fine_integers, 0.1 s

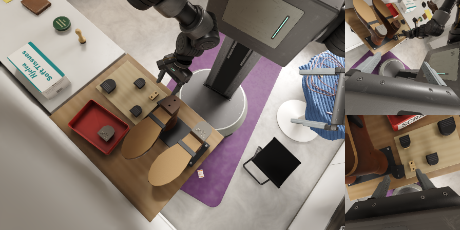R 407 -156 917, 42 -12 -90, -25 -97 2, 69. L 363 205 1203, 5 -74 -67, -83 -40 39, 110. Camera 744 35 1686, -31 -13 -94, -55 84 6
40722,-15581,91661,29687,-3743,6781,6917,36330,20471,120346,20998,-10855,5454,11000

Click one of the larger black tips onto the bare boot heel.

40238,-14093,88370,29452,-4042,7253,6917,36340,20378,120349,20992,-10869,5451,11000
